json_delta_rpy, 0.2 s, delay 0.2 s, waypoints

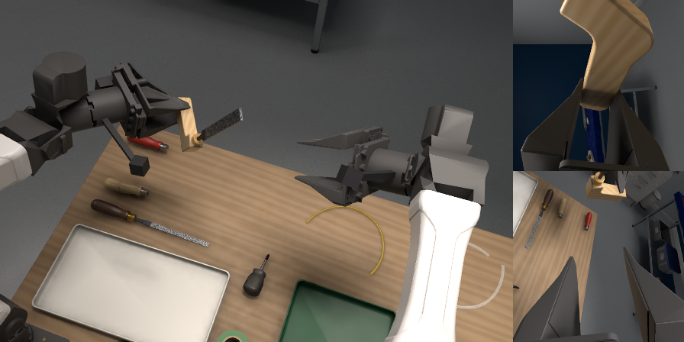R 398 -119 350, 19 89 -42, 66 20 72, 50. L 458 109 287, 74 -61 -28, -14 26 -95, 30. Camera 22 -158 935, 49 15 -86, 33 -94 3

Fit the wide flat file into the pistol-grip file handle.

{"right": {"position": {"x": 10.5, "y": -9.6, "z": -6.4}, "rotation": {"roll": 0.6, "pitch": -0.3, "yaw": 1.9}}, "left": {"position": {"x": -21.9, "y": 19.5, "z": -39.5}, "rotation": {"roll": 7.5, "pitch": 7.5, "yaw": 4.6}, "grip": 0.27}}
